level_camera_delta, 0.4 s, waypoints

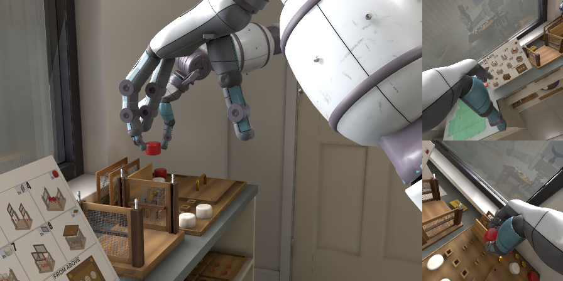R -161 336 1416, 1 100 -10, -100 0 -6, 36, tips 21 29 154, 33 85 155, 9 85 155. L -26 132 665, 0 100 -1, 94 0 -33, 119, tips 21 14 152, 30 -130 154, 6 -130 154. Base. Camera 543, 0 23 97, 100 0 0

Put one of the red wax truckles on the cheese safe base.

R475501334500533499485t500506499i500497499m500497499 L500500499500500500500 B500500500
